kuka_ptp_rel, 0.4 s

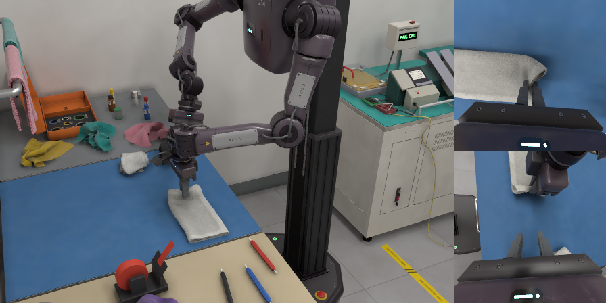R joints 37 56 -80 120 -32 -39 25, 368 -88 901, 32 34 -88, 94 0 34, 30. L joints 13 5 -25 77 -70 -80 94, 418 60 817, 0 0 -100, 1 -100 0, 7. Torso joints 863. Base. Camera 838 1335 1744, -35 -79 -50, -91 41 -1

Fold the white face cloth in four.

R: PTP_REL {A1 -0.03, A2 0.02, A3 -0.02, A4 0.05, A5 0.06, A6 -0.04, A7 -0.03}
L: PTP_REL {A1 8.87, A2 6.69, A3 -13.57, A4 -1.83, A5 -8.08, A6 12.67, A7 18.03}
L: GRIP(4.4)
